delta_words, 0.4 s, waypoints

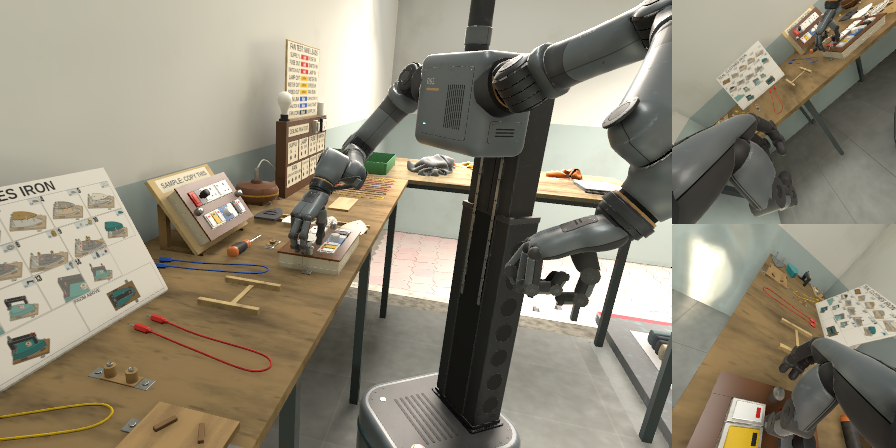R -45 391 1066, 0 100 -1, -56 0 -83, 60, tips 16 8 123, 27 85 125, 6 85 125, -13 40 67. L 295 262 534, 0 100 0, 95 0 -32, 11, tips 17 -27 108, 26 -66 109, 6 -44 75, -13 -40 67. Base. Camera 463, 2 30 95, 100 -6 0

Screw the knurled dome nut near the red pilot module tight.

R left 4 up 50 away 8 close 1t500501500i500500500m500500500r500500500 L right 0t500500500i500500500m500500500r500500500 B500500500
